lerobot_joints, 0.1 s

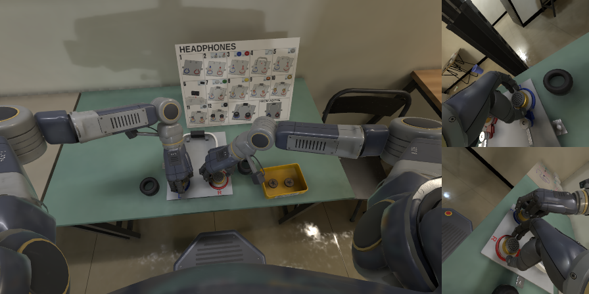R joints 43 65 -112 103 81 -44 -35, 342 -20 845, 0 0 -100, -4 100 0, 46, tips 14 16 124, 24 77 125, 7 77 125, -10 41 61, -22 39 55. L joints 28 74 -109 82 109 -87 -121, 342 112 846, 0 0 -100, 99 11 0, 45, tips 18 -16 124, 24 -77 125, 6 -77 125, -10 -41 60, -22 -41 54. Torso joints 611. Base. Head -5 60. Camera 100 -6 1456, 50 -4 -87, -9 -100 0
{"right_j1.pos": 43.3, "right_j2.pos": 65.5, "right_j3.pos": -112.0, "right_j4.pos": 103.3, "right_j5.pos": 80.7, "right_j6.pos": -43.6, "right_j7.pos": -34.5, "right_grip.pos": 48, "right_thumb_x.pos": 13.7, "right_thumb_y.pos": 16.3, "right_thumb_z.pos": 124.0, "right_index_x.pos": 23.9, "right_index_y.pos": 77.4, "right_index_z.pos": 125.4, "right_middle_x.pos": 6.5, "right_middle_y.pos": 77.2, "right_middle_z.pos": 125.0, "right_ring_x.pos": -9.8, "right_ring_y.pos": 40.8, "right_ring_z.pos": 61.2, "right_little_x.pos": -21.7, "right_little_y.pos": 39.4, "right_little_z.pos": 55.3, "left_j1.pos": 28.0, "left_j2.pos": 74.2, "left_j3.pos": -109.5, "left_j4.pos": 82.4, "left_j5.pos": 109.1, "left_j6.pos": -86.7, "left_j7.pos": -121.4, "left_grip.pos": 47, "left_thumb_x.pos": 17.6, "left_thumb_y.pos": -16.5, "left_thumb_z.pos": 124.3, "left_index_x.pos": 23.9, "left_index_y.pos": -76.8, "left_index_z.pos": 125.1, "left_middle_x.pos": 5.8, "left_middle_y.pos": -77.2, "left_middle_z.pos": 125.3, "left_ring_x.pos": -9.8, "left_ring_y.pos": -40.7, "left_ring_z.pos": 59.7, "left_little_x.pos": -21.9, "left_little_y.pos": -40.5, "left_little_z.pos": 54.0, "t1.pos": 611.4, "forward.pos": 0.0, "left.pos": 0.0, "turn_left.pos": 0.0, "pan.pos": -5.1, "tilt.pos": 59.9}

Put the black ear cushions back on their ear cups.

{"right_j1.pos": 44.6, "right_j2.pos": 67.8, "right_j3.pos": -109.8, "right_j4.pos": 105.4, "right_j5.pos": 83.2, "right_j6.pos": -45.8, "right_j7.pos": -34.8, "right_grip.pos": 63, "right_thumb_x.pos": 14.7, "right_thumb_y.pos": 6.3, "right_thumb_z.pos": 124.0, "right_index_x.pos": 23.9, "right_index_y.pos": 87.4, "right_index_z.pos": 125.4, "right_middle_x.pos": 6.5, "right_middle_y.pos": 87.2, "right_middle_z.pos": 125.0, "right_ring_x.pos": -9.8, "right_ring_y.pos": 39.8, "right_ring_z.pos": 66.2, "right_little_x.pos": -20.7, "right_little_y.pos": 39.4, "right_little_z.pos": 59.3, "left_j1.pos": 30.3, "left_j2.pos": 76.8, "left_j3.pos": -108.7, "left_j4.pos": 85.3, "left_j5.pos": 111.6, "left_j6.pos": -86.7, "left_j7.pos": -118.5, "left_grip.pos": 63, "left_thumb_x.pos": 15.6, "left_thumb_y.pos": -6.5, "left_thumb_z.pos": 124.3, "left_index_x.pos": 23.9, "left_index_y.pos": -86.8, "left_index_z.pos": 125.1, "left_middle_x.pos": 5.8, "left_middle_y.pos": -87.2, "left_middle_z.pos": 125.3, "left_ring_x.pos": -9.8, "left_ring_y.pos": -40.5, "left_ring_z.pos": 64.3, "left_little_x.pos": -22.2, "left_little_y.pos": -40.1, "left_little_z.pos": 56.7, "t1.pos": 611.1, "forward.pos": 0.0, "left.pos": 0.0, "turn_left.pos": 0.0, "pan.pos": -5.1, "tilt.pos": 59.8}
